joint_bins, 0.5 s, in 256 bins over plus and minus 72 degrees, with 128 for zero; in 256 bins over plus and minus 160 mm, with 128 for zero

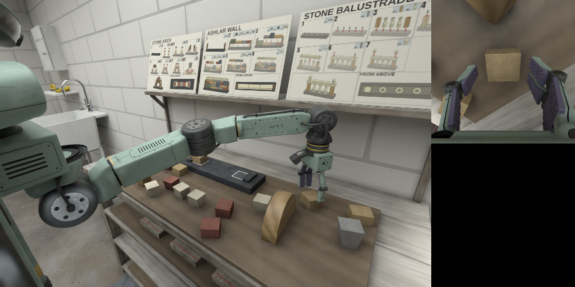R joints 13 100 93 44 -100 -95 -17, 785 -400 73, 0 0 -100, 65 76 0, 76. Torso joints 602. Base. Camera 136 -551 498, 70 61 -37, 63 -77 -7

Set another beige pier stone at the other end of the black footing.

128 125 128 129 130 130 125 134 128 128 128 128
